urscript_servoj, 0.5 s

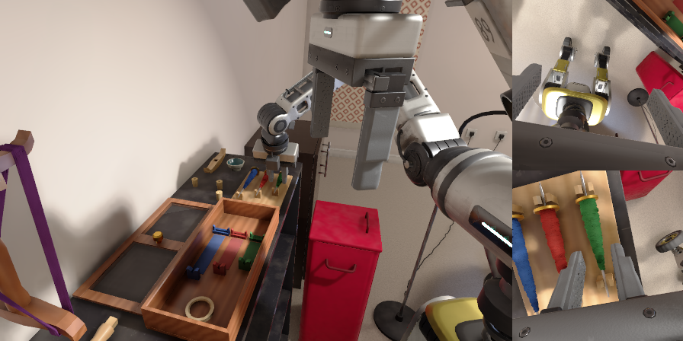R joints -4 127 -17 116 103 -71 134, 297 -490 47, -15 -30 -94, -91 42 1, 28. L joints 153 2 -113 67 -26 102 -121, 341 -22 346, 0 0 -100, 0 -100 0, 110. Torso joints 480. Base. Camera 464 246 469, -12 -88 -47, -99 14 0
servoj([-0.0651, 2.2213, -0.3007, 2.0172, 1.8000, -1.2458, 2.3461]) # right
rq_move(190) # right
servoj([2.6763, 0.0307, -1.9653, 1.1749, -0.4485, 1.7777, -2.1084]) # left
rq_move(0) # left
set_torso([0.480])
set_base([0.000, 0.000, 0.0000])

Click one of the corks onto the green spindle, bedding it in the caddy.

servoj([-0.1123, 2.1933, -0.3043, 2.0218, 1.7526, -1.2098, 2.3809]) # right
servoj([2.6760, 0.0300, -1.9655, 1.1740, -0.4487, 1.7781, -2.1086]) # left
